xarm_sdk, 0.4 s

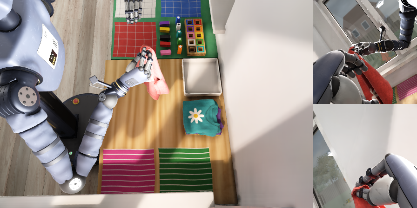R 465 -25 1223, 37 93 8, 75 -35 57, 0, tips 14 37 126, 24 50 126, 5 51 126, -10 43 56, -22 42 51. L 401 217 1107, -1 -77 -63, 1 63 -77, 60, tips 15 -10 124, 21 -84 126, 4 -84 125, -13 -85 122, -28 -86 109. Base. Camera 487 -534 1985, 2 37 -93, 100 -3 1
right.set_servo_cartesian([465.1, -24.6, 1223.2, 82.3, -55.0, 164.5])
right.set_gripper_position(0)
right.move_thumb(14.2, 37.4, 125.6)
right.move_index(23.6, 50.1, 125.6)
right.move_middle(5.3, 51.4, 125.9)
right.move_ring(-10.0, 42.5, 56.0)
right.move_little(-21.8, 42.0, 51.0)
left.set_servo_cartesian([401.2, 216.9, 1106.6, -129.2, 0.3, 179.2])
left.set_gripper_position(527)
left.move_thumb(15.3, -9.5, 124.1)
left.move_index(20.7, -83.9, 125.7)
left.move_middle(4.1, -84.3, 125.2)
left.move_ring(-12.5, -84.6, 121.5)
left.move_little(-27.6, -86.5, 109.0)
base.move(0.0, 0.0, 0.0)

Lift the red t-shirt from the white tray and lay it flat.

right.set_servo_cartesian([485.9, -23.8, 1280.6, 90.8, -49.9, 155.6])
right.move_thumb(19.2, 74.8, 107.7)
right.move_index(18.6, 32.6, 117.2)
right.move_middle(4.9, 35.9, 116.7)
right.move_ring(-10.4, 42.1, 56.4)
right.move_little(-21.1, 41.1, 51.6)
left.set_servo_cartesian([423.9, 229.9, 1060.8, -124.3, 0.4, 186.3])
left.set_gripper_position(526)
left.move_thumb(15.4, -9.6, 124.1)
left.move_index(20.8, -83.9, 125.7)
left.move_middle(4.3, -84.9, 124.8)
left.move_ring(-12.3, -84.3, 121.9)
left.move_little(-28.0, -86.9, 109.3)
base.move(-0.1, 0.0, 0.0)
